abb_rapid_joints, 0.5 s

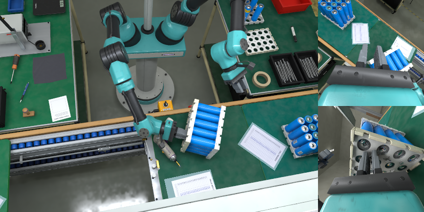R joints -10 62 67 95 54 -70, 775 111 989, 35 94 1, 43 -15 -89, 9. L joints -5 15 91 103 -45 76, 653 353 1216, 68 48 -55, 58 -82 1, 20. Camera 1180 -141 2257, -41 10 -91, 10 99 7
T_ROB_R: MoveAbsJ [-10.0,61.7,67.1,94.7,54.3,-69.6], vmax, fine, tool0;
T_ROB_R: g_MoveTo 9.2;
T_ROB_L: MoveAbsJ [-4.5,14.9,91.5,103.4,-45.2,75.8], vmax, fine, tool0;
T_ROB_L: g_MoveTo 20.1;

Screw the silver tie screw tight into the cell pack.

T_ROB_R: MoveAbsJ [-10.1,61.7,67.1,94.5,53.9,-9.8], vmax, fine, tool0;
T_ROB_R: g_MoveTo 6.6;
